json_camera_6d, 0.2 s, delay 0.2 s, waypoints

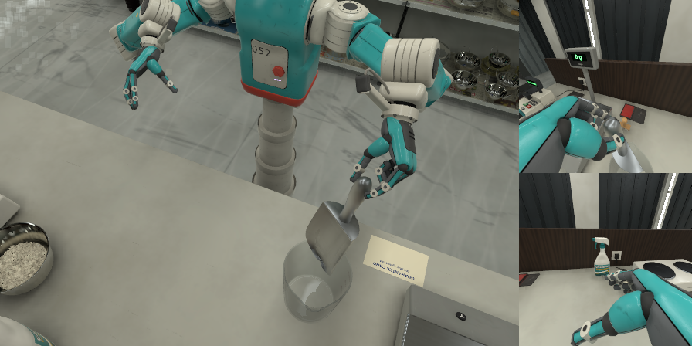R -191 -139 693, 41 91 11, -83 42 -38, 63, tips 10 -8 81, 14 69 82, 3 70 83, -8 70 80, -19 69 68. L 132 16 480, -61 69 38, -48 -71 52, 10, tips 10 -16 82, 10 -43 83, 4 -30 41, -6 -29 37, -15 -27 33. Camera 775, 0 -59 -80
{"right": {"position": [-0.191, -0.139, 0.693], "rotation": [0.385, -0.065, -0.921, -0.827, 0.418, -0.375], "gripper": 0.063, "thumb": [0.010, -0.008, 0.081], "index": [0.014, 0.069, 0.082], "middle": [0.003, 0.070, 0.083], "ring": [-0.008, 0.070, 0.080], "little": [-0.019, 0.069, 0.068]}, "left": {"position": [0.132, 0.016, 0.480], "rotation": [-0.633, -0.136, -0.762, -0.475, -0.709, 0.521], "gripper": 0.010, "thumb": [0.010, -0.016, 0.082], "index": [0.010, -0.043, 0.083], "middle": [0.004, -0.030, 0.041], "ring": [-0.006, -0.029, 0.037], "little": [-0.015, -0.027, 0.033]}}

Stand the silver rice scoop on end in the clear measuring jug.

{"right": {"position": [-0.191, -0.140, 0.693], "rotation": [0.385, -0.065, -0.921, -0.828, 0.417, -0.376], "gripper": 0.063, "thumb": [0.010, -0.008, 0.081], "index": [0.014, 0.069, 0.082], "middle": [0.003, 0.070, 0.083], "ring": [-0.008, 0.070, 0.080], "little": [-0.019, 0.069, 0.068]}, "left": {"position": [0.129, 0.022, 0.485], "rotation": [-0.632, -0.136, -0.763, -0.475, -0.709, 0.521], "gripper": 0.000, "thumb": [0.011, -0.027, 0.079], "index": [0.012, -0.031, 0.079], "middle": [0.004, -0.029, 0.042], "ring": [-0.007, -0.027, 0.037], "little": [-0.014, -0.027, 0.033]}}
